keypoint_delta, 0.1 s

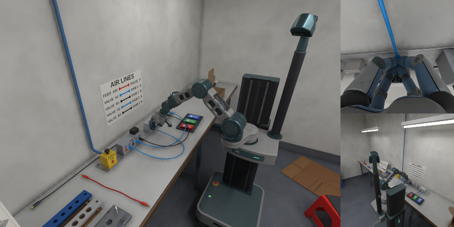R -130 757 1211, -43 85 31, -90 -38 -22, 4, tips 0 -11 161, 15 0 160, 0 11 158, -12 0 159. Base. Camera 822, 0 47 88, 100 1 0

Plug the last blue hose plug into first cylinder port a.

R487499507492496501500499503t500524487i468500480m500498500r503500499 B500500500
